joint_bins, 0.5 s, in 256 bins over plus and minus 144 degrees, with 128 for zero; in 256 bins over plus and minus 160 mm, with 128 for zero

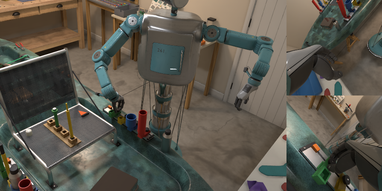R joints 36 37 -54 80 80 -101 -127, 326 -254 32, 0 1 -100, -93 36 0, 23, tips 16 27 125, 24 65 125, 7 65 126. L joints 28 87 -30 104 94 -69 -26, 364 459 245, -24 20 -95, -73 61 31, 40, tips 15 -19 124, 24 -74 125, 6 -74 126. Torso joints 466. Base. Camera 1652 123 1066, -82 -14 -55, -21 98 6

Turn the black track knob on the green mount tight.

113 136 143 137 134 150 161 14 130 139 125 127 124 126 127 124 126 128 128 128 128 128 128 128 106 128 128 128 128 128 128 128 128 128 128 128 128 128
